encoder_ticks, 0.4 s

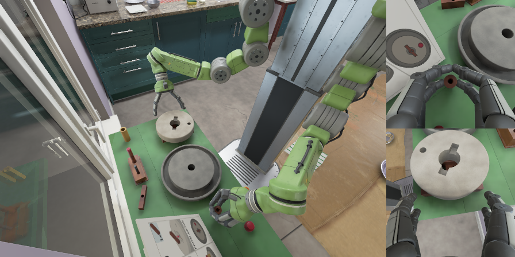R joints 45 -15 56 65 105 -159 58, 411 -345 53, 20 54 -82, 94 -35 0, 126, tips 18 -74 147, 18 74 147, -18 74 147, -18 -74 147. L joints 9 -24 81 37 59 -91 54, 571 148 51, 38 -45 -81, -77 -63 0, 0, tips 18 8 143, 18 -4 141, -18 -18 146, -18 18 146. Torso joints 694. Base. Camera 749 223 672, -43 -48 -76, -76 65 1
2563,1875,2683,2784,3244,243,2706,126,18,-74,147,18,74,147,-18,74,147,-18,-74,147,2153,1779,2970,2473,2715,1008,2668,0,18,8,143,18,-4,141,-18,-18,146,-18,18,146,694,0,0,2048

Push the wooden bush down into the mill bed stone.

2563,1876,2683,2784,3243,243,2706,126,18,-74,147,18,74,147,-18,74,147,-18,-74,147,2154,1779,2969,2472,2715,1009,2667,20,18,18,146,18,-18,147,-18,-17,147,-18,17,147,694,0,0,2048
